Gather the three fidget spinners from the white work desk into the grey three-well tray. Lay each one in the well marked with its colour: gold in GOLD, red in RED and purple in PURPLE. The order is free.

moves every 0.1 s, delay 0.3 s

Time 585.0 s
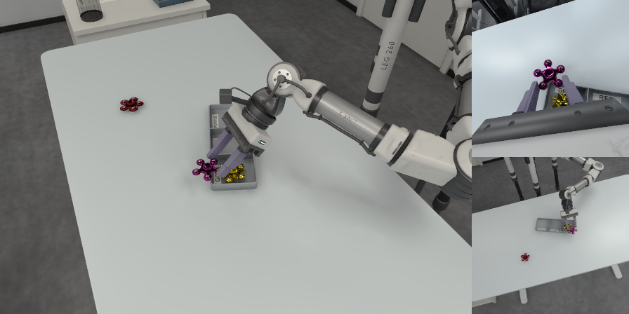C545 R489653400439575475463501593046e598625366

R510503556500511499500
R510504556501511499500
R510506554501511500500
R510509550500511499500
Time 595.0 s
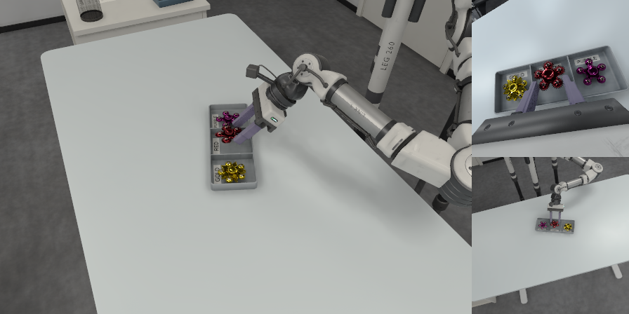C545 R499659426433575497495500600048e603630367

R500518500
R500512500
R501505500
hold
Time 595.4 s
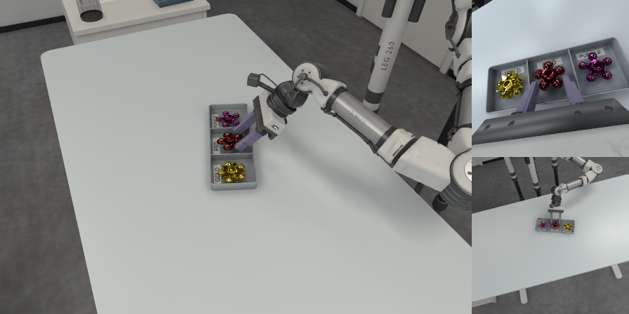C545 R500666426433575497495500600048e605634367

R500502500
hold
R500500500500500500500
hold
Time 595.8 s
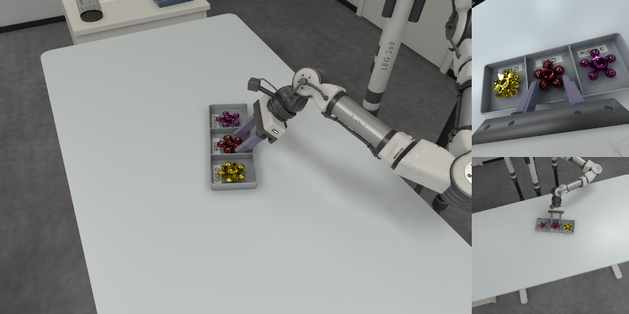C545 R500667426433574496495500600048e605635368

hold
hold
R500500500500500500510
R500500500500500500508
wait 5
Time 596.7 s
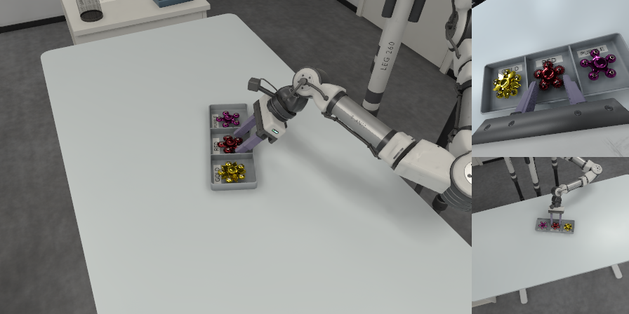C545 R500667426433574496495500600058e605635368

R500497500
R500493500
R500483501
R500472501
R503462500
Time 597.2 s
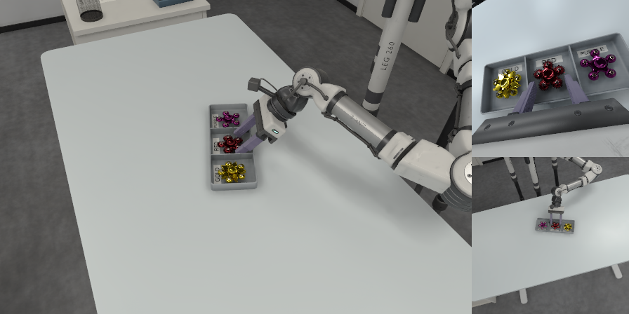C545 R500666426433574496495500600056e605634367

R509457500
R516459501
R521466502
R520476501
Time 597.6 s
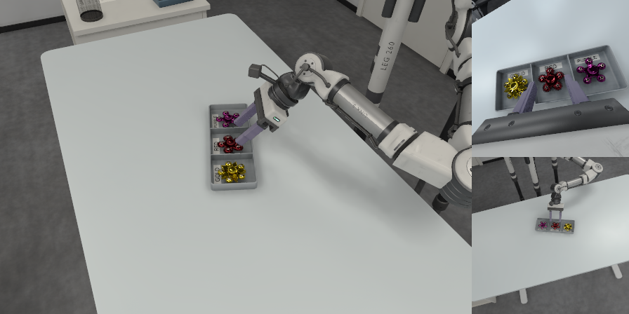C545 R501654426433574496495500600056e603628366

R515485501
R508492500
R503497500
hold
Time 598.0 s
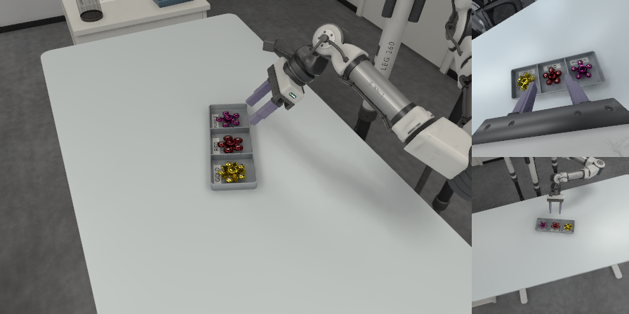C545 R508641426433574496495500600056e605623363

hold
R500500500
hold
hold
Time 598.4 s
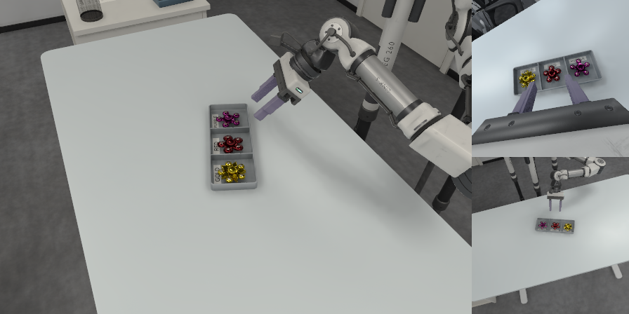C545 R510640426433574496494500600056e605622363

hold
hold
hold
hold
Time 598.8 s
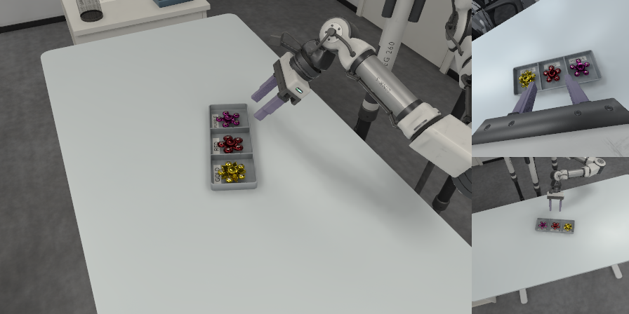C545 R510640426433574496494500600056e606622363

hold
hold
hold
hold
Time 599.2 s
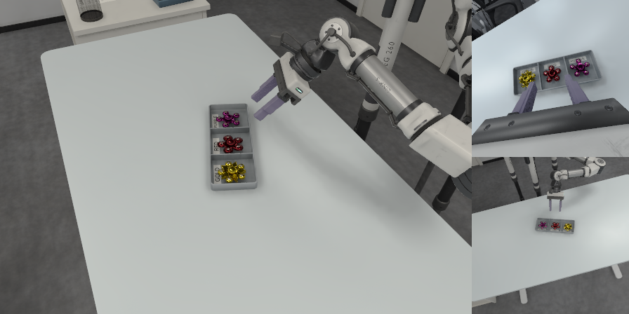C545 R510640426433574496494500600056e606622363

done
